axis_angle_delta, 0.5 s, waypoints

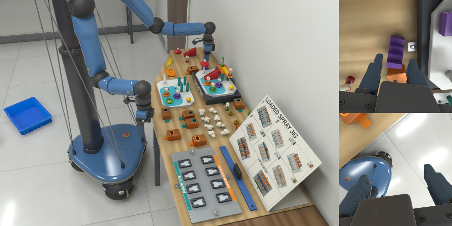R 387 -402 903, 0 0 -100, -5 -100 0, 94. L 620 313 882, 0 0 -100, 10 -100 0, 43. Base. Camera 680 -1437 1894, -13 75 -64, 98 18 1

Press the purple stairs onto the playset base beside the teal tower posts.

left position: 0.1 0.0 -1.1; rotation: 0.24 -0.52 0.82 0.3
